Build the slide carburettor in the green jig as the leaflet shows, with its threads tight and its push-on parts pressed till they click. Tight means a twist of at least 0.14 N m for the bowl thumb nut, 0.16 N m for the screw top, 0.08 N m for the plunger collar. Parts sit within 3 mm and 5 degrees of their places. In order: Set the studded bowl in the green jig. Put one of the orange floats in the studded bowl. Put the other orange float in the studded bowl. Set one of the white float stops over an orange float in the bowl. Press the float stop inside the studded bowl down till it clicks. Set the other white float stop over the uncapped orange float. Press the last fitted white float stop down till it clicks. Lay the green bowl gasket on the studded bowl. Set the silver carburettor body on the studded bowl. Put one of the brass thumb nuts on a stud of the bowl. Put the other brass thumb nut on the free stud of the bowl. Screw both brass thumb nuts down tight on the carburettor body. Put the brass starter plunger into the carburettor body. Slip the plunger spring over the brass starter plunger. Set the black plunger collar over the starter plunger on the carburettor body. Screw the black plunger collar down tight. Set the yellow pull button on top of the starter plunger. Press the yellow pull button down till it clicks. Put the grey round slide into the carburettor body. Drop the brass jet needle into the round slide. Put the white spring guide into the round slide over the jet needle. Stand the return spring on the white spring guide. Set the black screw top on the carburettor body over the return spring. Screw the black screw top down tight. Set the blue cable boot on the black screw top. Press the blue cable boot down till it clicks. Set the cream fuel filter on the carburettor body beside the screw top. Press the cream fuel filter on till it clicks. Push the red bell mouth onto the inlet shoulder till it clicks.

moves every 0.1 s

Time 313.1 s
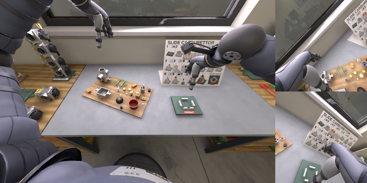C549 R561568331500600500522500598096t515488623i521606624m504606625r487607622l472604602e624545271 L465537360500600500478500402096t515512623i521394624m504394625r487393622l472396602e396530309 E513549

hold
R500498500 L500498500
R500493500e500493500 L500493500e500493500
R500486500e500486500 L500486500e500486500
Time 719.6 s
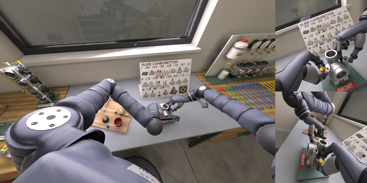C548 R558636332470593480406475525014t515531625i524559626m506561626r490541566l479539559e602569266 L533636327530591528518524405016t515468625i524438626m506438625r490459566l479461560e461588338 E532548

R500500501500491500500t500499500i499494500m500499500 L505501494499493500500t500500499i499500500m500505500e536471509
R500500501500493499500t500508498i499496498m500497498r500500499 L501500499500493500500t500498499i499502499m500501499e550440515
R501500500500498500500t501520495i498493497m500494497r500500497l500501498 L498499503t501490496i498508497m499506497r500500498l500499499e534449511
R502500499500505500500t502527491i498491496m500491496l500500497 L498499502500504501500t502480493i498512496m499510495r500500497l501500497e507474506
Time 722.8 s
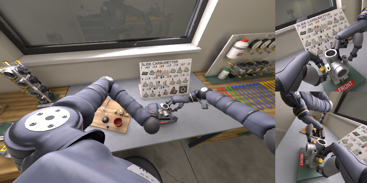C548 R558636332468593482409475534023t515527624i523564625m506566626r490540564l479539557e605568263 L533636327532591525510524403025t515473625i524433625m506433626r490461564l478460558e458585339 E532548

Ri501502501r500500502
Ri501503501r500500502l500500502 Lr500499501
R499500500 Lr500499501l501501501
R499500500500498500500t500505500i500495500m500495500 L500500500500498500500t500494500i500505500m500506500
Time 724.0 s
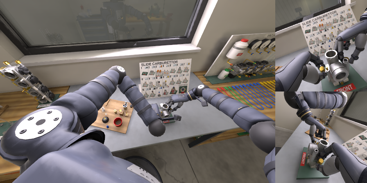C548 R557636332471593479406476524011t515532624i524555625m506560626r490540565l479539559e599569268 L533636327529591529520524405011t515466624i524439625m506440626r490460564l479461558e474571342 E532548

R500500498500528500500t502526490i497488495m499486494l501500497 L497499502500528500500t501482494i499508498m500508496r500500497e458492509
R500499497500534500500r500500497 L497499502500533500500t500482493i498509497m500508496r500500497l501499497e441497507
R500499498500535500500t504525490i498491496m498485493r500500497l501500498e534484467 L498500502500535500500t499480492i498510497m500509496e435493504
R500500498500535500500i499496498m499483491l500500498 L499499502500536499500t498478491i498512496m500510496r500500497l500500498
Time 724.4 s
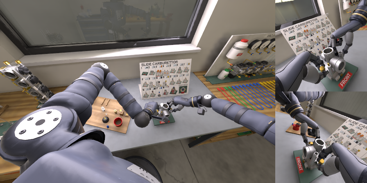C548 R557636331465593492424477560007t511534624i522550623m506562627r490540562l479539556e615565255 L533636328537591515480524405010t519465624i524439625m506442624r490460561l479460555e454568345 E532548

R500500499501536500500t509524491m499482491r500500497l500500498 L500499502500536499500t497477490i498513495r500500497l500500498e444482497
R499499499501536501500 L500499501499536500500t494477490m500508497l500500498e448484493
R499499499501535501500t513523491m499480490r500501497l500501498 L500499501499536500500m500506498r500499498l500499498e454486491
R499499500501534500500 L500499501499534499500t490477490m500504499
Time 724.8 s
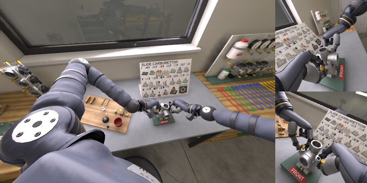C548 R557636331466593513468476592002t517538623i522549622m506561626r490541558l479540553e620553250 L533636328540591492431524432007t523464623i524438626m505446623r491459558l479460552e433561343 E532548

R501499500500530500500t506522491i500499500m499478489r500501498l500501498e486469518 L500499501499530499500
R504499501500519499500t502518493i499494498m498482491l500501498 L500499500499519499500t489478490i497516494m501502500r499499499l500499499
R505500502
Rt502520492r499501499l500501499 L502499497500501500500t490479491m501501501r499499499
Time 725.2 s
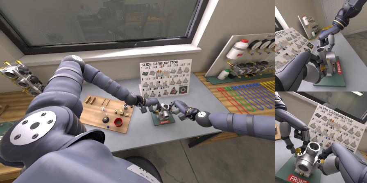C548 R557636330469593519489476597003t517537623i522548623m505561626r490541557l478541551e616544255 L533636328537591483418524448007t520463623i524436626m505446623r490459557l478459551e428557341 E532548

hold
Lt489479491m501500501r500499499
Rt501514495i499496498m500487494 Lt493486494i498513496
R504500502501499499500t500504499i500499500m500496499 L503499497499498500500t498496499i500504499m500501500
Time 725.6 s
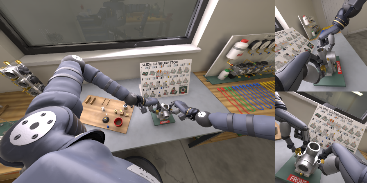C548 R557636331469593519488476596003t517537623i522548623m505561626r490542556l478542551e616544255 L533636329537591484418524448007t513462623i524435626m506446623r490458556l478459551e429557341 E532548

R504501502501495499500t500499500i500501500m500501500 L503499496499495500500t506501500i500499500m500499500r500501500
R504501502501489500500t500498500i500503500m500502500 L503500495499488499500t507503501i500498500m500497500
R503501503500481500500t500497500i500504500m500504500 L503500496500480499500t506504500i499497500m500496500
R502501504500470499500t499495500i500506501m500505500r500500501l500500501 L502501496500469500500t503504500i499496500m500493501r500500501l500500501e512530501
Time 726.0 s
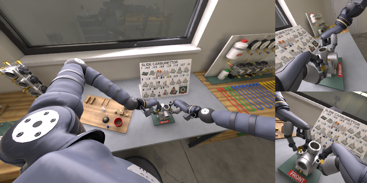C548 R557636331466593512468477592008t518534624i522552623m505564627r490542556l478542551e619549252 L533636328540591493431525432014t519467624i524432626m506443623r490459556l478459551e429561342 E532548

R503501504501462499500t497491500i501514501m501504499r501498503l501498504 L502501496499461500500t499507500i499498499m500489501r500501504l501502503e528537502
R504501503501459500500t496491501i501516502m501502499r500499506l500499503 L501501496499458500500t496506500i500501499m500489501r500501503l500502505e544540501
R504500503501458500500t497494500i502514501m501500499l501498505 L502500496500457500500m500492501r500501506l500501503e554540499
R501501503500459500500t499500500i501504501r500500503l500500503 L501500496500458500500t497501500m500498501l500500502e557541494
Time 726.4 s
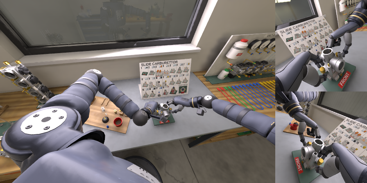C548 R557636332465593494426476563026t515526624i523567625m506566626r490541561l478540555e615564254 L533636328539591513474524406026t517473624i524432625m506432624r490460560l478461555e444576342 E532548

R499500503500463501500t500502500i501499500r500500502l500500503 L500500497500461500500i500501500m501501501r500500504l501500502e553536490
R498499501500477501500i500497500r500500502l500500502 L499501497500475501500r500500502
R498499499500491500500r500500502 Lr500500502l500500502
Rr500500502 Lr500500502l500500502
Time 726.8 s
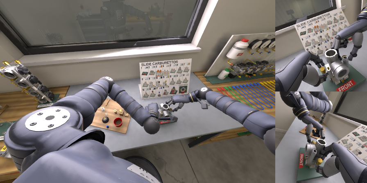C548 R558636332468593483409475534023t515527624i523565625m506566626r490540564l478540558e605568263 L533636327532591526509524403025t515473624i524433625m507433625r490460565l478461558e458585339 E532548

Ri501501501r500500502l501500501
hold
Ll500500501
R498500499499498500500t500505500i500495500m500495500l500499501 L500499500500498500500t500497501i500505500m500505500
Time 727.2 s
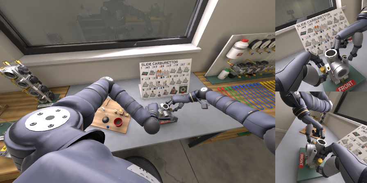C548 R558636332468593483409476534023t515527624i524564625m506566626r490540566l479540559e605568263 L533636327532591526509524403025t515473624i524433625m507433625r490460566l478461559e458586339 E532548

R498500498500494500500 L500499499500494500500
R499500499500492500500i500495500m500495500 L500500499500492500500t500496500i500506500m500505500
R500500501500492500500t500499500i500495500m500494500 L501500499500491500500t499495500i500506500m500505500
R499501501500491500500i500495500m500494500 L506501494498493499500t499495500i500501500m500505500e531479506
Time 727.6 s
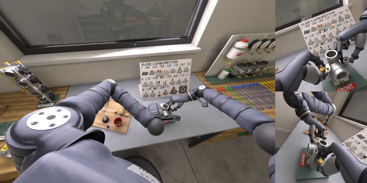C548 R558636332470593479406475523015t515529625i524559626m506560626r490540566l478539560e601569267 L533636327529591529521523405015t515468625i524438626m507439626r490460566l478461559e462588337 E532548

R499501500500492499500i500499500m500497500 L503501497499493499500t500498500m500506500e551441515
Rt501515496i499495498m500497497r500500499l500500499 L499499502501496501500t501490497i498509498m499507497r500500499l501500499e539444513
R502500499500502500500t503530490i498490495m500492495r500500497l501500497 L498499503501500501500t503478491i497516495m499513493r500500497l501500497
R501499499500505500500t503531488i498488494m500490494 L498499500500504501500t503470486i497516494m499513492
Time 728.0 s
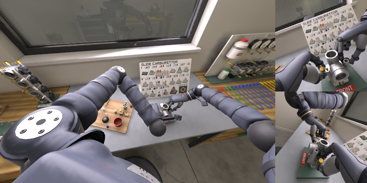C548 R557636332472593478405476520010t515533624i524556625m506560625r490540564l479539558e598570269 L533636327528591530524524406011t515466624i524440626m506441625r490460564l479461558e474571342 E532548

R499498499500507500500t503524491i498488495r500500497l501501497 L498499500500506500500t502476490i498512495m499510495r500500497e497491503
R499498499500515500500m499486493r500500497l501501497 L498499501500515500500t502476490r500500497l500500498e485488506
R501499499500525500500t503524491 L499499501500525500500t502475489i498514494m499511494l501500498e464492508
R501498498500531500500t504527489i496487495m498484493r500500497l500500498 L498499501500531500500t502472488i497516494m500513494r500500497l501499498e445497507
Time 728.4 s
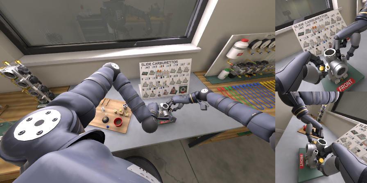C548 R557636332467593486414477544009t512534624i524554624m507561626r490540561l479540555e607568262 L533636327534591522498524403009t517465624i525440625m505441624r490460561l479460555e467568344 E532548

R500498497501532500500t507530487i496487495m498482491l500500498 L498499501500532499500t502470485i497516493m500514493r500500497l500499498e438499503
R499499498501532501500t510532485m499479489r500501497l500500498e525483473 L498498501500532499500t500469485i496517493l500500498
R500499499501532501500t511533485m500477488l500501498 L499498501500532499500m500511495r500499497l500500498e446487497
R500499499500532500500t512532485r500501498 L500499501500533500500t495470485i496519493m500509497l500499498
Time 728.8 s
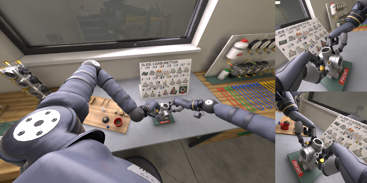C548 R558637331464593502443476578003t509537623i523550623m502560626r490541558l479540552e618561250 L533636328540591504455524414007t523464623i524440625m505445622r490460558l479460553e444565344 E532548

R498499498500530500500t509530486i497489495m505483491r500501498l500501499 L499499501500531500500t497471485i496518493m500511495e454490492
R498499499500520500500 L499498500500521499500
Rt512528487i497491495m501476487r499501499l500501499 Lm500509496r499499499l500499499
R501499501500502500500 Lt493472487i496520492m500508497
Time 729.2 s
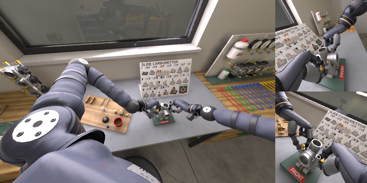C548 R557636331466593511463476590003t505538622i522548623m504563627r490542556l478541551e620552250 L533635328541591495436525428004t526463623i524439626m505447621r490459557l478458551e432561342 E532548

Rt516528487r500501499
Ri499493497m500476488 Lt492472486m500507497r500498499
Rt517529487m498472485
Rt515524491i499495498m499477489 Lt495478490i497517493m500506498
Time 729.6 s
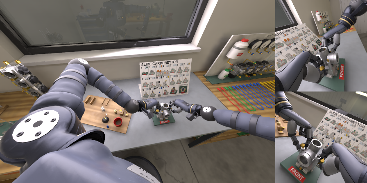C548 R557636331466593511463476590002t506538622i522547622m504563627r490543556l478542551e619551250 L533635328541591495436525428004t526462623i524439626m505447621r490457556l478458551e432561342 E532548

R501499501500499500500t505509497i499499499m502490496 L499500497498499500500t497491497i499506498m500502499r500501500
R500499501500497500500t499499500i500501500m501501500 L499500497499497500500t500501500i500499500m500499500
R500499502500491500500t499498500i500502500m501503500 L499500497499491500500t500502500i500498500m500498500
R501499502500484500500t500497500i500504500m501503499 L500500497499484500500t499503500i499498500m500497500
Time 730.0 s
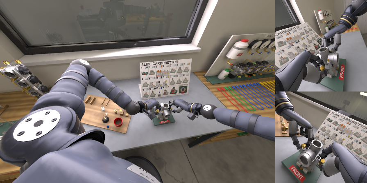C548 R557636331466593509458476587007t504535622i522547622m505566628r490543556l478542551e620554250 L533635328541591497440525424008t526464623i525436627m504445622r490458556l478458551e433563342 E532548

R502500503500474500500t501497500i500506501m501504500 L501500497499473500500t499504500i499497499m500497500
R502501504500464500500t506494501i501514502m501503499r500499502l500499501 L502501497499463500500t495508501i499496499m501491502r500501504l500501501e544532502
R502501505500458501500t509493502i501517503m501500499r500498506l501498505 L502501496499457500500t493507501i500497499m502488503l501502505
R501501505500456501500t509495502i501517502m500498498r500499505l500499504 L502501497500455500500t492505501i500499500r500501507l500502504e561541491
